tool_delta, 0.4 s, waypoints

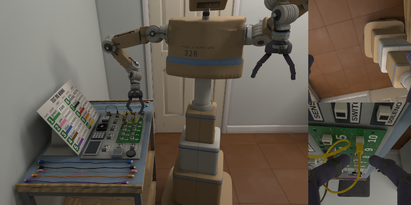R -145 699 1276, 0 77 -64, 100 -1 -1, 25, tips 0 -21 146, 0 21 147. L 466 356 912, 0 100 0, -96 0 27, 126, tips 0 75 146, 0 -74 147. Base. Camera 772, -2 45 89, 100 5 0

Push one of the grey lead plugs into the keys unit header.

R460479414476499471499t500500500i500500500 L500500500 B500500500
